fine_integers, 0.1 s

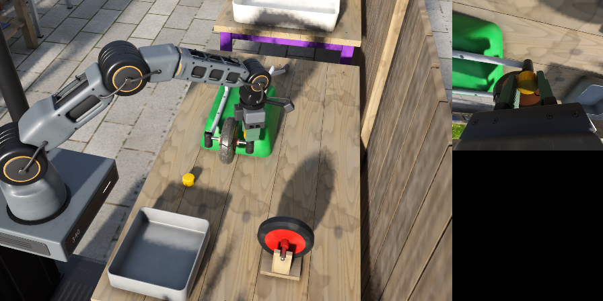R 529 356 172, 0 0 -100, 42 -91 0, 34. Camera 722 -634 1026, -19 71 -68, 96 27 1
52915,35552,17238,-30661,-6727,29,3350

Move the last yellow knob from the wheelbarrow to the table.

53154,35231,19025,-30720,-6459,30,2361
